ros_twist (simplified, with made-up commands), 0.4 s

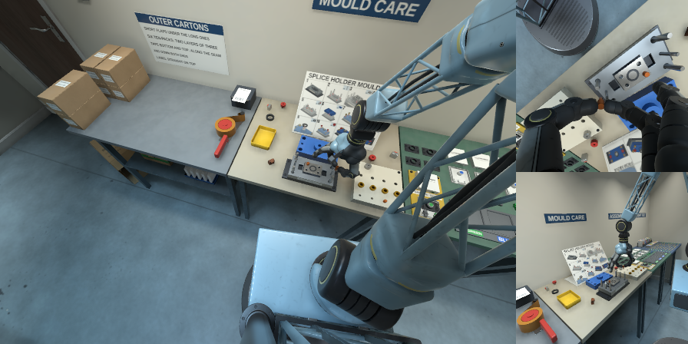R 475 -39 115, 2 1 -100, 76 65 2, 8, tips 0 -18 157, 30 94 176, 0 13 160, -30 99 175. Base. Camera 8 213 788, 51 7 -86, 14 -99 0

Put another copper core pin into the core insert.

twist: {linear: {x: 0.059, y: 0.196, z: -0.069}, angular: {x: 0.00, y: 0.00, z: 0.00}}
gripper: {position: 0.000}
thumb: {thumb_x: 0.000, thumb_y: 0.000, thumb_z: 0.000}
index: {index_x: 0.000, index_y: 0.000, index_z: 0.000}
middle: {middle_x: 0.000, middle_y: 0.000, middle_z: 0.000}
ring: {ring_x: 0.000, ring_y: -0.003, ring_z: 0.002}
cmd_vel: {linear: {x: 0.000, y: 0.000}, angular: {z: 0.000}}
